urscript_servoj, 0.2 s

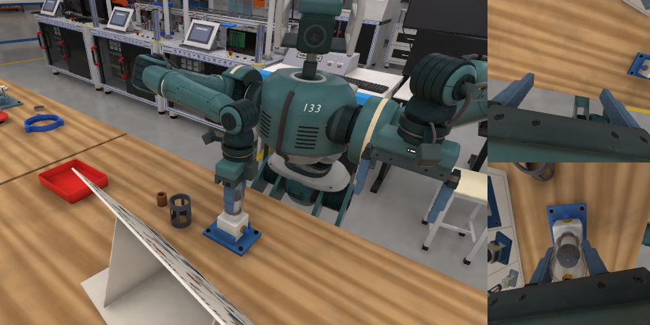R joints 110 14 -95 101 -71 86 -13, 380 11 112, 0 0 -100, -99 -14 0, 44. L joints -7 126 30 110 131 -94 34, 347 319 244, 0 0 -100, 0 -100 0, 110. Torso joints 254. Base. Camera 852 327 560, -72 -46 -52, -56 82 6
servoj([1.9276, 0.2509, -1.6648, 1.7710, -1.2336, 1.5037, -0.2234]) # right
rq_move(153) # right
servoj([-0.1258, 2.2042, 0.5298, 1.9232, 2.2840, -1.6456, 0.5961]) # left
rq_move(0) # left
set_torso([0.254])
set_base([0.000, 0.000, 0.0000])

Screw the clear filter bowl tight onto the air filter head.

servoj([1.9821, 0.2531, -1.7231, 1.7833, -1.1888, 1.4517, 0.2404]) # right
rq_move(175) # right
servoj([-0.1242, 2.2050, 0.5308, 1.9240, 2.2855, -1.6467, 0.5976]) # left
set_base([0.000, 0.000, -0.0002])
